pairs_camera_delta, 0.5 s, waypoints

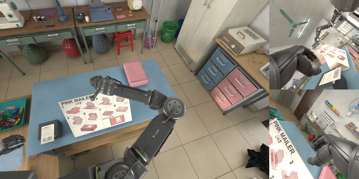R -223 -11 734, -19 38 90, -62 -76 19, 31, tips 13 18 104, 18 61 105, 4 61 105, -11 62 102, -24 63 92. L -625 298 705, 60 -7 80, -51 74 45, 31, tips 12 -18 105, 18 -61 105, 3 -61 106, -11 -62 103, -23 -63 92. Base. Camera 1777, 6 -54 -84

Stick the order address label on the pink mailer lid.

R: position x=+0 y=+0 z=+0 rotation rx=-0.1 ry=+0.0 rz=+0.1 grip=+1 thumb thumb_x=+0 thumb_y=+0 thumb_z=+0 index index_x=+0 index_y=+0 index_z=+0 middle middle_x=+0 middle_y=+0 middle_z=+0 ring ring_x=+0 ring_y=+0 ring_z=+0 little little_x=+0 little_y=+0 little_z=+0 | L: position x=+12 y=+41 z=+62 rotation rx=+1.7 ry=+2.9 rz=+3.0 grip=-1 thumb thumb_x=+0 thumb_y=+0 thumb_z=+0 little little_x=+0 little_y=+0 little_z=+0 | base forward=+0 left=+0 turn_left=+0.0
